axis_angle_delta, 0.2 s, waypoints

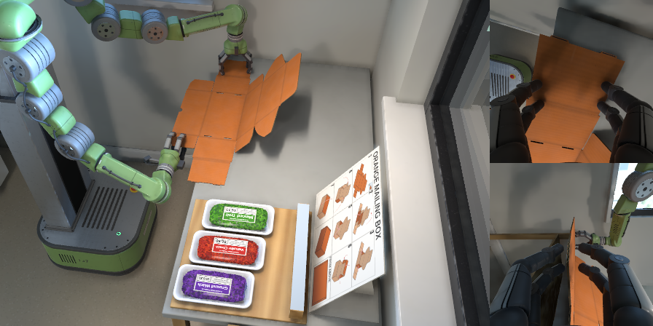R 436 -31 783, 8 100 -5, 0 5 100, 22, tips 18 -19 146, 18 19 147, -18 19 147, -18 -19 147. L 580 391 797, 0 0 -100, 97 24 0, 90, tips 18 53 147, 18 -53 147, -18 -53 147, -18 52 147. Base. Camera 825 -1263 2104, -8 66 -75, 99 13 1

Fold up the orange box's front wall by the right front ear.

right position: 0.0 1.7 -0.1; rotation: 1.00 -0.04 0.00 0.1; gripper: 2.2; thumb: 0.0 0.0 0.0; index: 0.0 0.0 0.0; middle: 0.0 0.0 0.0; ring: 0.0 0.0 0.0
left position: -0.2 0.0 -1.0; rotation: 0.65 0.74 0.13 0.3; gripper: 9.1; thumb: 0.0 0.0 0.0; index: 0.0 -0.1 0.0; middle: 0.0 0.2 0.1; ring: 0.0 0.5 0.0
base: 0.0 0.0 0.0
